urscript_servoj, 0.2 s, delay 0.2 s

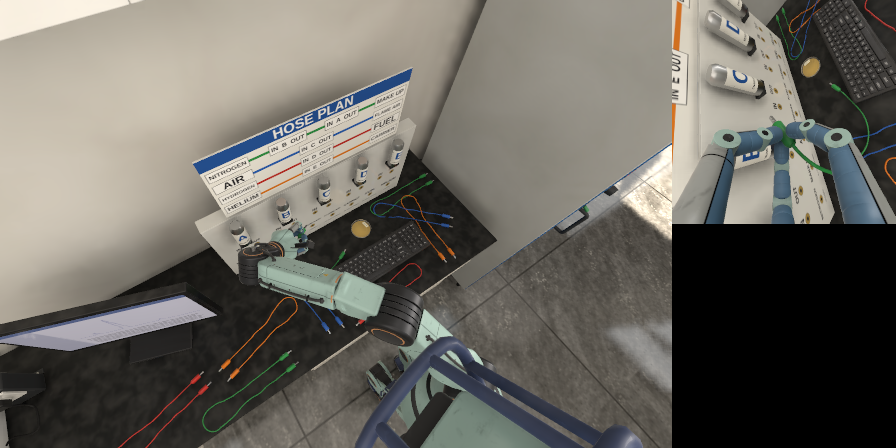R joints -35 32 67 -53 84 -75, 573 172 348, 37 -65 -67, -35 57 -74, 9, tips 0 -10 142, 13 4 144, -13 4 144. Torso joints 268. Base. Camera 166 309 1216, 39 -26 -89, -54 -84 1
servoj([-0.6135, 0.5655, 1.1743, -0.9242, 1.4621, -1.3059])
rq_move(240)
set_thumb([0.000, -0.010, 0.142])
set_index([0.013, 0.004, 0.144])
set_middle([-0.013, 0.004, 0.144])
set_torso([0.268])
set_base([0.000, 0.000, 0.0000])

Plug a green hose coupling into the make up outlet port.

servoj([-0.7136, 0.4644, 1.1241, -1.0045, 1.5109, -1.4759])
rq_move(255)
set_thumb([0.000, -0.009, 0.142])
set_index([0.000, 0.002, 0.138])
set_middle([0.000, 0.002, 0.138])
